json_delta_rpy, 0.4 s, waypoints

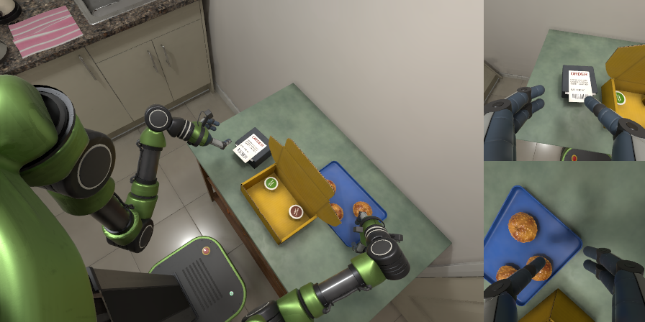R 630 -213 957, 15 3 -99, -67 -73 -12, 57, tips 0 -37 145, 12 36 147, -12 36 147. L 430 313 1065, 70 5 -71, 8 -100 0, 59, tips 0 39 145, 12 -37 147, -12 -38 147. Base. Camera 223 -109 1830, 25 35 -90, 83 -56 1

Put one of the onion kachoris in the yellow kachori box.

{"right": {"position": {"x": 113.6, "y": 43.5, "z": -14.2}, "rotation": {"roll": -2.4, "pitch": 9.1, "yaw": 1.4}, "thumb": {"thumb_x": 0.0, "thumb_y": -0.2, "thumb_z": 0.0}, "index": {"index_x": 0.0, "index_y": 0.6, "index_z": -0.3}, "middle": {"middle_x": 0.0, "middle_y": -0.1, "middle_z": 0.1}}, "left": {"position": {"x": 0.1, "y": 0.4, "z": -0.2}, "thumb": {"thumb_x": 0.0, "thumb_y": -0.5, "thumb_z": -0.1}, "index": {"index_x": 0.0, "index_y": 0.3, "index_z": -0.2}, "middle": {"middle_x": 0.0, "middle_y": 0.2, "middle_z": -0.2}}, "base": {"forward": 0.0, "left": -0.1, "turn_left": 0.0}}
